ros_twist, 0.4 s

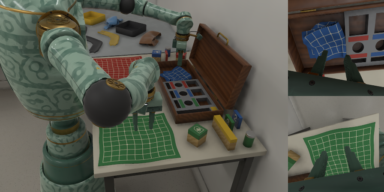R 279 -298 953, 0 0 -100, -100 9 0, 41. L 597 183 925, 0 0 -100, -40 -92 0, 39. Base. Camera 103 -958 1537, 21 80 -56, 97 -25 1

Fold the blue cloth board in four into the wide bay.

right_twist: {linear: {x: 0.000, y: 0.000, z: 0.000}, angular: {x: 0.00, y: 0.00, z: 0.00}}
right_gripper: {position: 0.041}
left_twist: {linear: {x: 0.019, y: -0.001, z: -0.099}, angular: {x: 0.00, y: 0.00, z: 0.55}}
left_gripper: {position: 0.039}
cmd_vel: {linear: {x: 0.000, y: 0.000}, angular: {z: 0.000}}
